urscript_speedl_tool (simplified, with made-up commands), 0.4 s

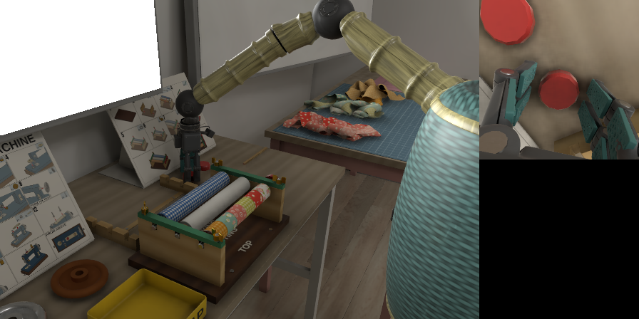R -133 632 1282, 0 100 0, 28 0 -96, 64. Base. Camera 1394, 2 41 91, 100 -4 0

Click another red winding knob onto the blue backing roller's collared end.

speedl(in_tool([0.001, 0.000, 0.000, 0.00, 0.00, 0.00]), a=5)
rq_move(173)
set_base([0.000, 0.000, 0.000])
